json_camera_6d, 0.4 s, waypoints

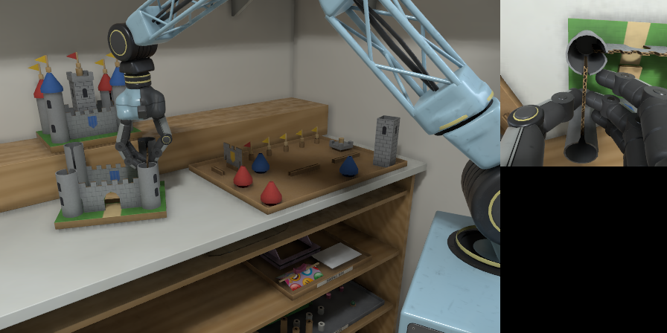R -255 -25 1042, 2 92 39, -98 10 -19, 0, tips 0 -12 176, 30 24 178, 0 11 175, -30 23 178. Camera 455, -2 -94 -34
{"arm": {"position": [-0.255, -0.025, 1.042], "rotation": [0.212, 0.372, -0.904, -0.977, 0.102, -0.187], "gripper": 0.000, "thumb": [0.000, -0.012, 0.176], "index": [0.030, 0.024, 0.178], "middle": [0.000, 0.011, 0.175], "ring": [-0.030, 0.023, 0.178]}}

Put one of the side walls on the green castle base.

{"arm": {"position": [-0.255, -0.019, 1.041], "rotation": [0.214, 0.366, -0.906, -0.977, 0.100, -0.190], "gripper": 0.000, "thumb": [0.000, -0.008, 0.174], "index": [0.030, 0.024, 0.178], "middle": [0.000, 0.005, 0.173], "ring": [-0.030, 0.022, 0.178]}}
